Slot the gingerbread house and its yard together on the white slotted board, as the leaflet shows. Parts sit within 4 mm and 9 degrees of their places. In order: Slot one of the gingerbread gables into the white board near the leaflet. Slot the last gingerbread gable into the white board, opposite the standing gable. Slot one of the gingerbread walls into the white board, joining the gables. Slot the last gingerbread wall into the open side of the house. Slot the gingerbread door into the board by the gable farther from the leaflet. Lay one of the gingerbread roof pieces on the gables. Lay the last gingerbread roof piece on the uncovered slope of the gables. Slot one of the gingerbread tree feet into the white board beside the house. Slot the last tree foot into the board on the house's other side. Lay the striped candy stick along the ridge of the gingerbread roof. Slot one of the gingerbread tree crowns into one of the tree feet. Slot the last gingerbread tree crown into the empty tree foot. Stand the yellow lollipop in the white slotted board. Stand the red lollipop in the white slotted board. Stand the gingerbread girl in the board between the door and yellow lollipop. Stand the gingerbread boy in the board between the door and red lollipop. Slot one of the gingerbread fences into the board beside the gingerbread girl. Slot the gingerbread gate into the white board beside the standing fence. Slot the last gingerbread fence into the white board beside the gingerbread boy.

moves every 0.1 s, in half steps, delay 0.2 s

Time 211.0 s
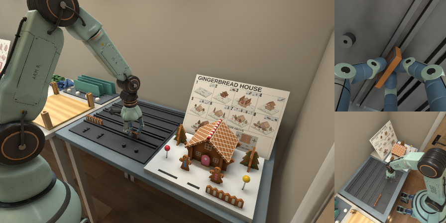C530 R462635435500600500550500587005t500486646i507506643m493506643e425504396

Ri489490493m510491493
Rm510490493
hold
hold
R500498500
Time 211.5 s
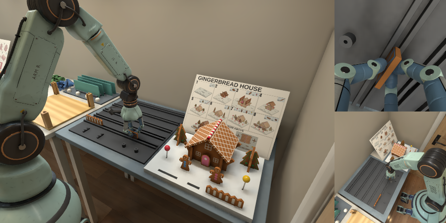C530 R462635435500600500550500587004t500486645i506505644m494505643e425504396

R500484500i490489492m510490492
R500470500
R502466495
R508472486i491489492m509489493
R522476468
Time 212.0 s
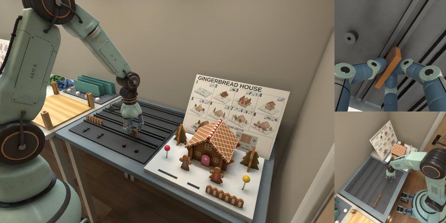C530 R462630434500600501550499587004t500486645i506505644m494505643e422501393

R538480446
R548484427502500499500
R554488416505500496500i492488493m508489493
R556492414512502491500
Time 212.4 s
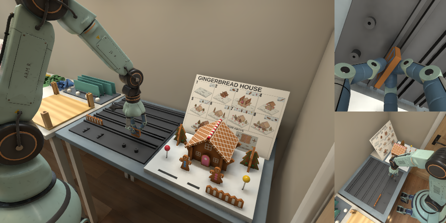C530 R470625423500600502550499587004t500486646i506505644m494505644e422499387

R557494411519502487500
R556496409524502485500
R556496414526502484500t500515492i487492490m513492490
R563498417522500485500
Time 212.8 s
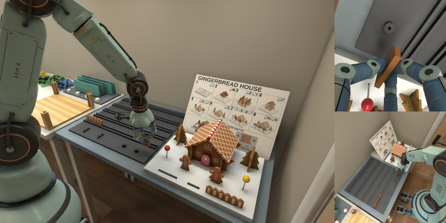C530 R482624405508599515550483585004t500486646i506504644m494504644e422496379

R572502423515500488500
R576504428
R577504431501500497500
R578504433
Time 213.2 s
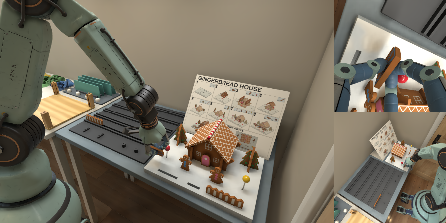C530 R497624388516595527549469581003t500486645i506505643m494505643e431498373

R578504433
R578506433
R578510433
R565514444
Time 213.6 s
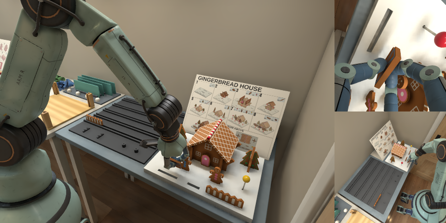C530 R514625373516595528549468581003t500486645i506505643m494505643e444504367

R550516456
R529520474i488490491m513491491
R512522491
R502514499
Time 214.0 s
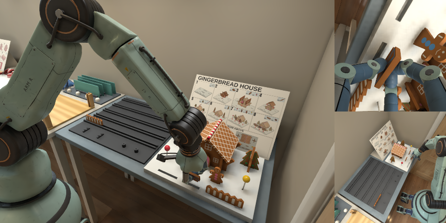C530 R525628364516595528548468582003t500486645i506505643m494505643e453510362

R500504500
hold
hold
R497506497498500501500
R495512493496502499500
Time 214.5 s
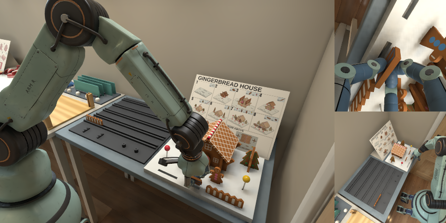C530 R526630363516595527549468582003t500486646i506505643m494505643e455511362

R495512493
R495508493
R497506492498500501500
R499506496495500504500
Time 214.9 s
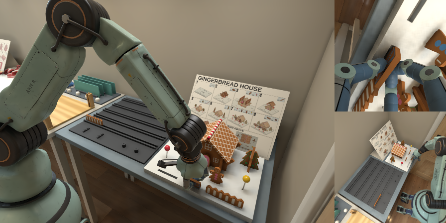C530 R525632362517595525549470582003t500486646i506505643m494505643e455511362

R501506502486500509500i487491491
R503508508478500515500
R507508512472500517500t500514493
R509508514470500517500
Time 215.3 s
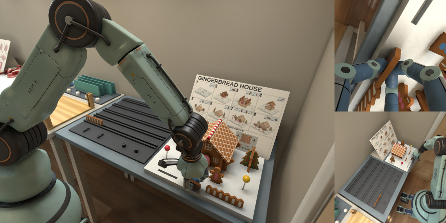C530 R525633362511598517551480584004t500487645i505506643m494506643e456512364

R509508512472500517500
R508508510477500513500
R504504505486500507500
hold
